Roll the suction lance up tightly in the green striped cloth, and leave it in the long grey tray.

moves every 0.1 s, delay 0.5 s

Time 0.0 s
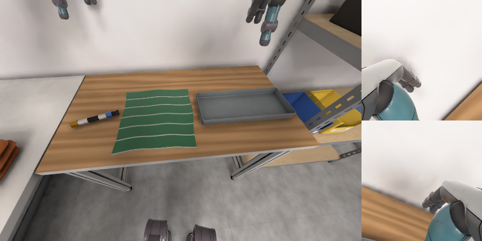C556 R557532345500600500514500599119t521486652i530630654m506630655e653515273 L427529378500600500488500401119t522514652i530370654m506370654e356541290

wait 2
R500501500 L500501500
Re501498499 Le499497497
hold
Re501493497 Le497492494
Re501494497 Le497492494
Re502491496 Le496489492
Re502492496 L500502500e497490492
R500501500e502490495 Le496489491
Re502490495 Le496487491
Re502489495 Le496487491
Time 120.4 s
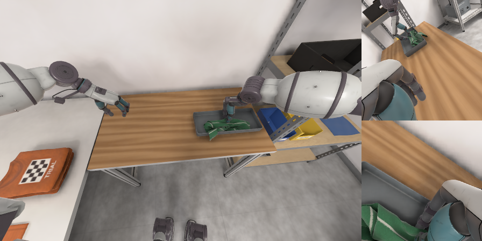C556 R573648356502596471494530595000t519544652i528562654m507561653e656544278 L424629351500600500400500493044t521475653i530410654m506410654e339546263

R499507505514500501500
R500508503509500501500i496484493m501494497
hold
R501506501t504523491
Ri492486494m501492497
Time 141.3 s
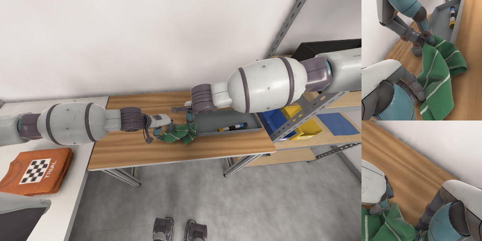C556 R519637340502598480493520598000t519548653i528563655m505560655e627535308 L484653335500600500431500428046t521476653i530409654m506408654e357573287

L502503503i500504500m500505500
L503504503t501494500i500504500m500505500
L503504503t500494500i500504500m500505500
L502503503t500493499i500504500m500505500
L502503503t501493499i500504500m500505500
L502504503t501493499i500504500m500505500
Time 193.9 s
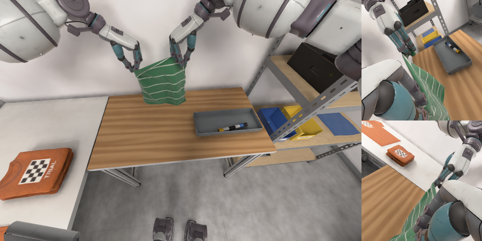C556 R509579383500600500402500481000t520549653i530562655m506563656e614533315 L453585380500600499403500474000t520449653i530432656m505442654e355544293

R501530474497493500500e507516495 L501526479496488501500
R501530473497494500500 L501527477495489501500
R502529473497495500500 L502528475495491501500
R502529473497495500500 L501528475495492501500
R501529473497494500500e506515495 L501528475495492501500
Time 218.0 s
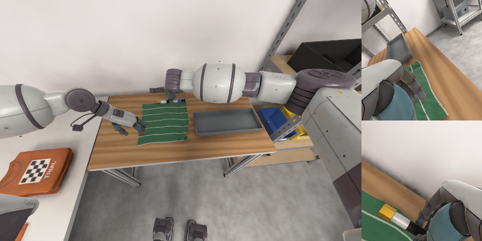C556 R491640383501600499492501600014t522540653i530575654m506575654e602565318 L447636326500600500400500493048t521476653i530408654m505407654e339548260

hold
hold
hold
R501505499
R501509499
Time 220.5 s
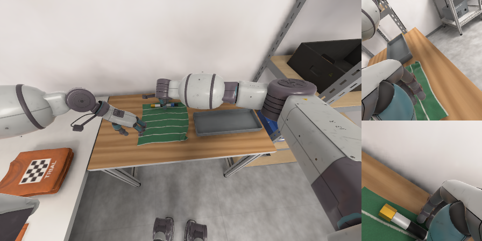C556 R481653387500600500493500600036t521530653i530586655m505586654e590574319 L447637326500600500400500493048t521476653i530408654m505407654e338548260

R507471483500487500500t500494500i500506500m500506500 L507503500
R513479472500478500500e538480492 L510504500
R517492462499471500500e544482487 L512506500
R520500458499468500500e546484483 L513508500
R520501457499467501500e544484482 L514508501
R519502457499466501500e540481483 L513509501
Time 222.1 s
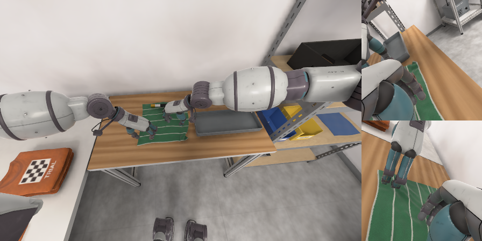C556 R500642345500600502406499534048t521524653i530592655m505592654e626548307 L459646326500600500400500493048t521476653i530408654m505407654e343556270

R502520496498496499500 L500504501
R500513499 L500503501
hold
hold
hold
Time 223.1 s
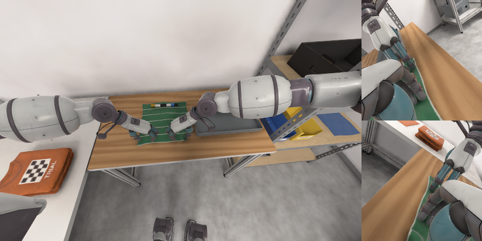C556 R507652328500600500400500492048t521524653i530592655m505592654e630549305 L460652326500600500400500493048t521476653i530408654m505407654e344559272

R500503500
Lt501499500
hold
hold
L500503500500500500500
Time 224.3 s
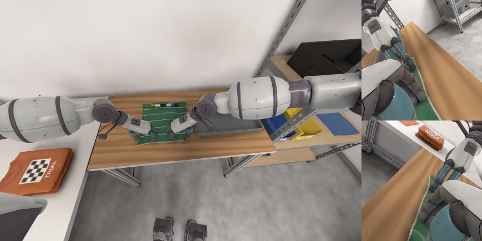C556 R506653329500600500400500492048t521524653i530592655m505592654e630550305 L460653326500600500400500493048t521477653i530408654m505407654e345559272

R497504500t501504500i500495500m500495500 L503504500i500504500m500505500
R497504500t500505500i500495500m500495500 L504504501t500495500m500505500
R497503501t500505500i500495500m500495500 L504503501t500495500i500503500m500505500
R497504501t500505500i500495500m500495500 L504504501t501494500i500503501m500505500
R497504501t500505500i500495500m500495500 L504504500t501493500i500503501m500505500
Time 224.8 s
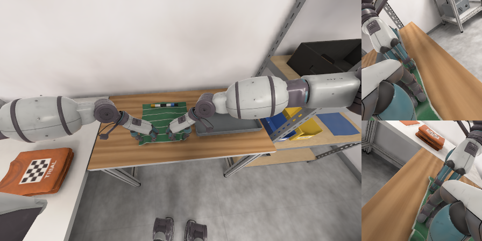C556 R505653329501600500400501492036t521529653i530586655m506585654e628550306 L461653327500600500400500492039t521473653i530412654m505414654e345560273

R497504500t500505500i500495500m500495500 L504503500t501493499i500503500m500505500
R497504500t500506500i500495500m500495500 L504504501t500493499i500504500m500505500
R497504500t501506500i500495500m500495500 L504503501t500494499i500504500m500505500
R497504500t501506500i500495500m500495500 L504503500t500495500m500505500
R497504500t501507500i500495500m500495500 L503503500t500496500i500503501m500505500
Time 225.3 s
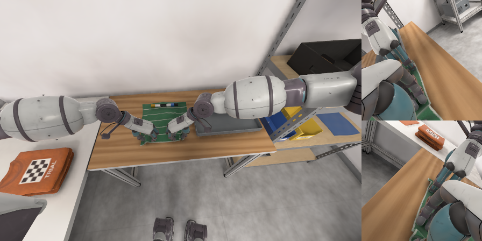C556 R503653328501600500400501492024t521534653i530579655m506577655e627550307 L462653327499600500400499492029t521470654i529418654m505422654e346560274

R497504500t500507500i500495500m500494500 L503504501t500496500i500503501m500505500
R497504500t500507500i500494500m500494500 L504504501t500494500i500504501m500505500
R497504500t500508499i500494500m500494500 L503504501t500495500i500504500m500505500
Rt501508499i500494499 Lt500494500i500505500m500505500
Rt501506498i500497499m500498499 Lt500493500i501505500
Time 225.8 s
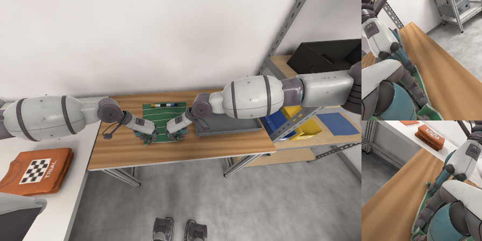C556 R502653328501600500400501492011t521540654i530572655m506570655e626550308 L464653327499600500400499492013t521461653i529426654m506430654e347561275

Rt501512496i499493497m501496498 L500503500t500492499i500505500
Rt502518494i499489496m501494497 Lt500491499i500505499
Rt502520493i499487495 L501504500t500491499
Lt500493498m501502499
Lt501487496i500508498m501504498
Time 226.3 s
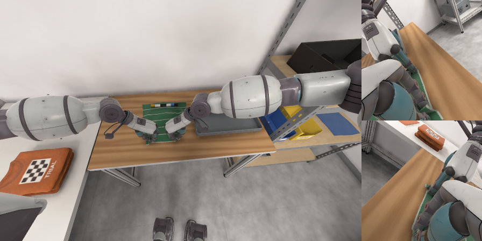C556 R500653328501600500400501492000t521546654i530565655m505562655e625550309 L466653327499600500400499493002t521458654i529433655m505437655e347562276

Lt502481494i499512496m501506497
Lt502479493i499513495m500506497
hold
hold
hold
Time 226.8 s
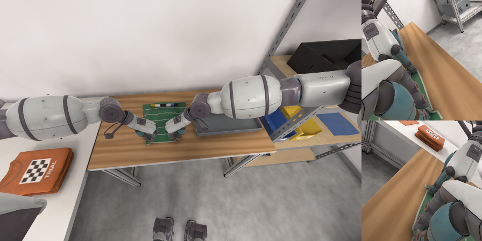C556 R500653328501600500400501492000t521546654i530565655m506561655e625550308 L466653327499600500400499492000t521455655i530436655m506438655e347562276

R500497498 L501497498
R499490494 L502490494
R499489488 L503488488500500500500
R500492482 L502492482
R502497478e505495497 L502497478
R502498478e505495497 L502498478
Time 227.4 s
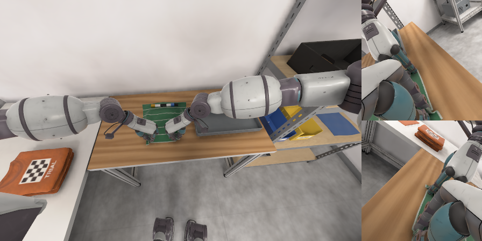C556 R500653328501600500400501492000t521546654i529565655m506561655e625550308 L466653327499600500400499492000t521454654i530437655m505440655e347562276

R501499478e505497497 L502499478
R501499479 L502499479
R501499481 L501499481
R501499484 L501499484
R501500490 L501500490
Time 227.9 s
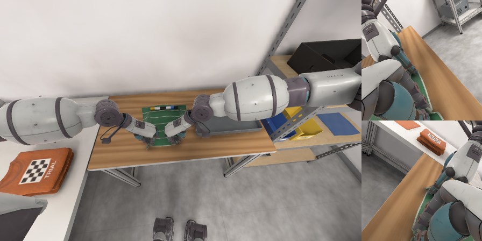C556 R500649320501600500400501492000t521546654i529565655m506561655e627548307 L467649319499600501400499492000t521454654i530436655m505440654e345560273

hold
hold
L500500501
hold
hold
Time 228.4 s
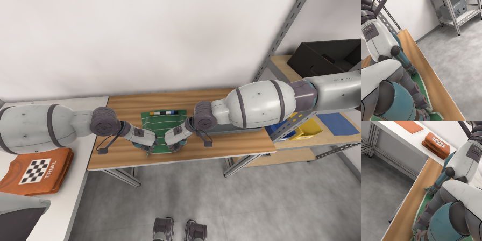C556 R501649311501600500400501492000t521546654i529565655m506561655e629548305 L467648310499600500400499492000t521454654i530436655m505440654e343559269

hold
hold
hold
hold
R499494505 L499494505
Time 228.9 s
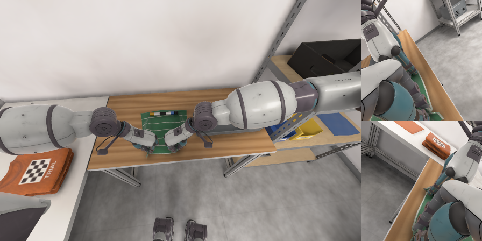C556 R501649310501600500400501492000t521546654i529565655m506561655e630548305 L468648309499600500400499492000t521454654i530436655m505440654e343559269

R499487511 L499487511
R498476521 L498477520
R498469527e498477503 L498470527
R497461533e498475503 L497463534
R497460536e499479502 L497460536499500499500
R497461538e496485503 L497461539
R497462542500501501500e495487503 L498463541
R496465544e493490505 L497466543
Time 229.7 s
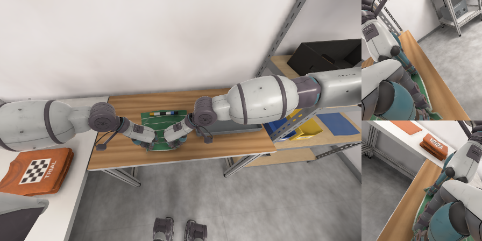C556 R501644315501600500400501492000t521546654i529565655m506561655e629544306 L467644313499600500400499493000t521454654i530436655m505440654e343557270

R496468545e490493507 L496467545
R496470546e487495509 L496470546
R497470548e485495509 L496471548e513496525
R497476550e482498511 L497477550e515497527
R496482552e477501514 L497482552
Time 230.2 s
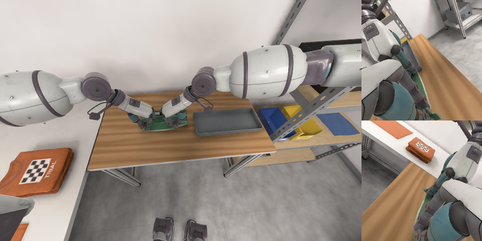C556 R499624333500600500400500492000t521546654i529565655m506561655e628535307 L466624332500600500400500493000t521454654i530436655m505440654e345554275

R496493554e475507515 L496493554
R496502555e472511516 L496501555
R496513554501500499500e469516516 L496512554
R496520552e468520515 L496520551
R497531545e469524513 L496531544
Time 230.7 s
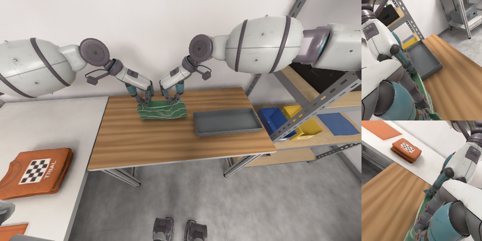C556 R497608357500600499400500493000t521546654i529565655m506561655e621532311 L464609355501600499400501493000t521454654i530436655m505440654e351552287

R498541537e471528511 L497540536
R498548527e475530507 L498547526
R498552518e480531504 L499552517
R499552509e486529501 L500552508
R500548502e490526499 L500548502
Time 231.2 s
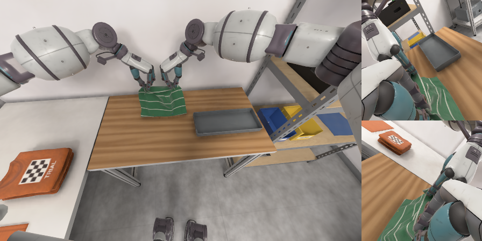C556 R495610384500600499400500492000t521546654i529565655m506561655e607539319 L462610382501600499400501493000t521454654i530436655m505440654e362556301

R501536500e495519498 L500535499
R500524499 L500523498
R500512499 L499512499
R500504499 L499504500
hold
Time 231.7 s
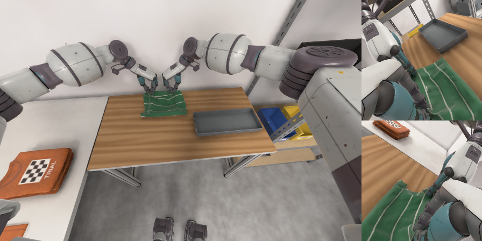C556 R494633396500600499400500492000t521546654i529565655m506561655e594554323 L461633395501600498400500493000t521454654i530437655m505440654e371565307

hold
hold
hold
hold
hold
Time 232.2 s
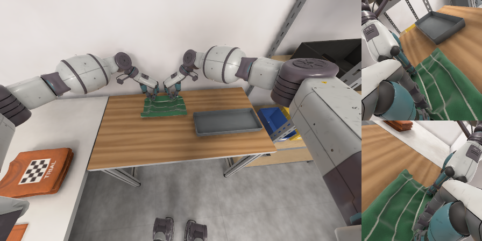C556 R494643397500600500400500492000t521546654i529565655m506561655e592560322 L461644395500600499400500493000t521454654i530437655m505440654e372569307

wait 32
R501500500t502516495i500491497m500498498 Lt502483494i500509496m501501498
R502500500t501501498i500506499m500511500 L498500500t501499498i500493501m500488501
R503500500t501483500i500524502m500521501 L497500500t500517499i500478500m500473500
R504500500t501476500i500527501m500525501 L495500500t500523500i500474500m500471501
R505500501i500520499m500516499 L495500499t500522500i500478499m500480500
R506500501i500508498m500513499 L494500499t500511500m500491500
R506500501t500497500 L494500499
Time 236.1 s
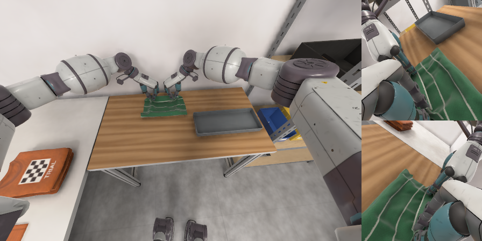C556 R495644396500600500400500492000t521547654i530565655m506561654e593560322 L461644395500600499400500493000t521453654i530436655m506439654e372570307

R506500500 L493500500t500501500i500499500
R506500500 L494500500
R505498500 L495499500
R503492501 L498494500
R501484500500502500500t500502500i500498500m500499500 L499487498
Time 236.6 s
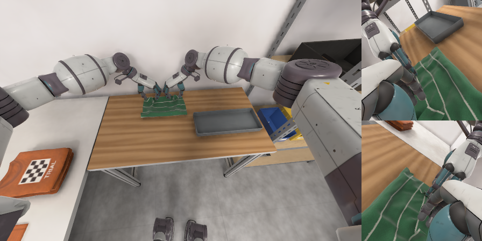C556 R497644397500600500400500492046t522524653i530592655m506589654e594560322 L459644394500600499400500492047t521476653i530408655m506408655e371569306

R496479494500511500500t500505499e515478498 L497479490
R491480487500521500500t500508499i500496500m500498500e522469496 L492477480
R488487482500526500500t499500500i500499500e521465496 L488483470
R487497481500528501500t500498500e514463498 L486494464
R487502483500525501500e503456502 L486501466
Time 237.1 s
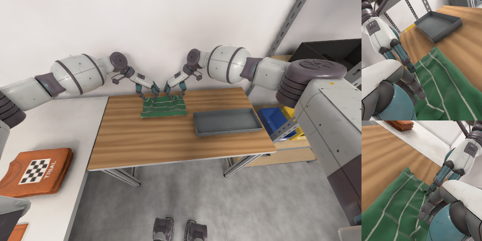C556 R499642397500600500400500493048t522524654i530592655m506592654e596560321 L456642394500600499400500492048t521477653i530407655m506408655e370569305

R489502487500521501500e493452504 L488501473
R491502489500517501500e485452505 L490501477
R493502489500516501500e483458504 L492500479
R493501488500516500500e486471503 L492500478
R493501488500516500500e495490501 L492500477500500500500
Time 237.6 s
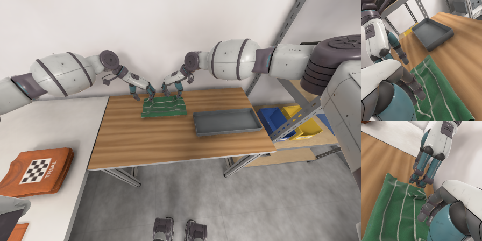C556 R495636391501600500405501531043t521527653i530590655m506590654e604546320 L452636382500600500400500492048t521477653i530407655m506408655e361564297

R493502489500516500500e505511499 L491500477
R493501490500517500500e513526497 L491500478
R492502489500520500500e511534498 L490500475
R489503485500526500500 L487502465
R486503481500531500500 L483500458
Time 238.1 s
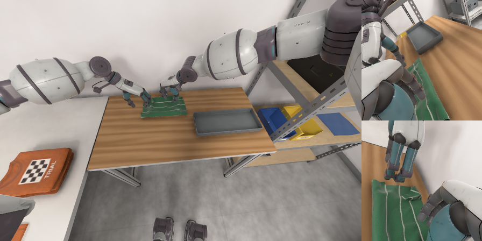C556 R491637385500600500419500558044t522526653i530590655m506590654e598524322 L447635370500600500400500492048t521477653i530408655m506408655e353561287

R484501479501534500500e485526505 L481499454
R485505480501533499500e476522508 L481500453
R486512482501529499500e472521508 L482500455
R490520486500522499500e474523506 L483501457
R495525493500512499500e482520503 L484500461
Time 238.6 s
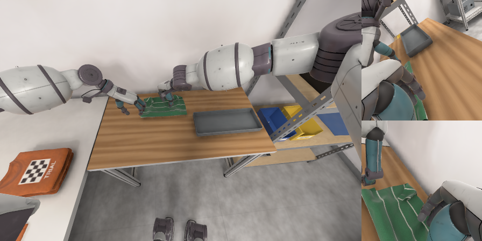C556 R486638378500600500446500584044t522526653i530590655m506590654e601535321 L441636355500600500400500492048t521477653i530407655m506408655e346557276

R499527497500505499500e489517501 L487501466
R500524498 L491500476
R500516500 L495500486
L498501494
R500503500
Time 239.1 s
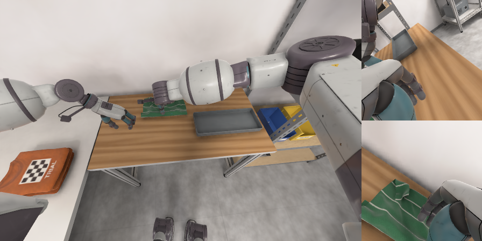C556 R480643370499600501491499600044t522526653i530590655m506590654e592548324 L432636333500600501400500492048t521477653i530408655m506408655e337546257

hold
hold
hold
hold
R500502500
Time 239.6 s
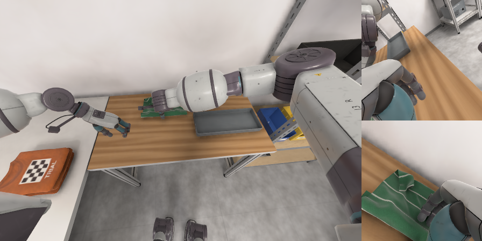C556 R480652370500600501493499600044t522526653i530590655m506590654e589555324 L429636324500600500400500492048t521477653i530408655m506408655e335540247

R500504500
R500505500
R500505500
R500506500
Rt500501500i500499500m500499500
Rt500504500i500496500m500496500
hold
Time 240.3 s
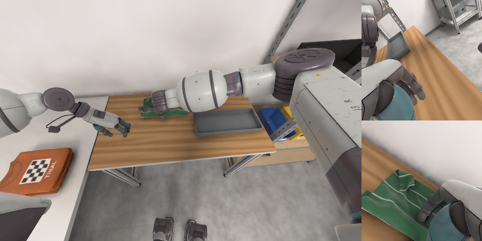C556 R480653370500600501493499600044t522526653i530590655m506590654e589555324 L429636324500600500400500492048t521477653i530408655m506408655e335540247

Ri500496500m500496500 L499500501
R501505500t500505500i500496500m500496500
Ri500496500m500496500
Rt500505500i500495500m500496500
Rt500505500i500495500m500496500
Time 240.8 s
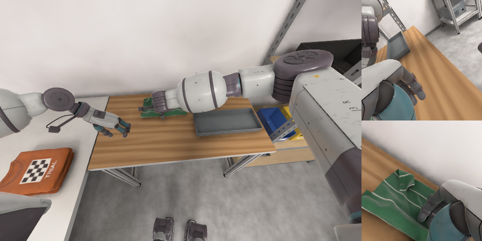C556 R480653370500600501493498600042t521526653i530589654m506589654e589556324 L429636324500600500400500492048t521477653i530408655m506408655e335540248

Rt500506500i500495500m500496501
Rt500506500i500495500m500496501
Rt500507500i500495500m500495500
Rt500506500i500495500m500495500
R500505499t500507500i500495500m500495500
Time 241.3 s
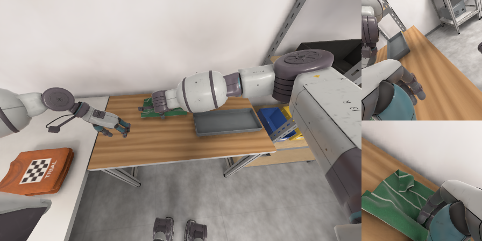C556 R480653370500600501493499600034t521529653i530584655m506583654e589556324 L429636324500600500400500492048t521477653i530408655m506408655e335540248

Rt500508499i500494500m500495500
Rt500509499i500494500m500494500
R501505500t500506499i500496500m500494500
Rt501512497i500493498m500496498
R501506499t502523494i500487496m500493497
